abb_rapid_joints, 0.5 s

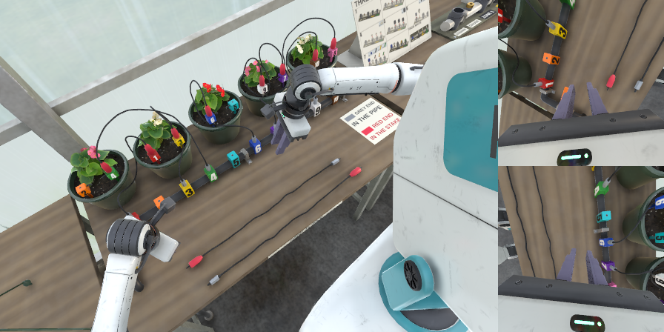R joints 91 45 -82 101 -94 84 -14, 523 -170 147, 22 15 -96, 92 -35 16, 26. L joints 61 51 -51 109 -115 94 -20, 522 252 113, 34 -6 -94, -87 -40 -28, 30. Torso joints 373. Base. Camera 133 165 813, 49 -28 -83, -63 -77 -12
T_ROB_R: MoveAbsJ [90.8,44.6,-82.4,100.7,-93.7,83.5,-14.0], vmax, fine, tool0;
T_ROB_R: g_MoveTo 26.0;
T_ROB_L: MoveAbsJ [61.1,51.1,-51.2,109.1,-114.9,94.0,-20.2], vmax, fine, tool0;
T_ROB_L: g_MoveTo 30.3;
Set_torso [373.4];
Set_base [0.0,0.0,0.0];

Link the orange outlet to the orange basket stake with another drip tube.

T_ROB_R: MoveAbsJ [92.0,50.1,-88.0,106.0,-94.3,95.8,-22.8], vmax, fine, tool0;
T_ROB_L: MoveAbsJ [73.3,43.9,-67.5,106.9,-110.3,105.3,-24.8], vmax, fine, tool0;
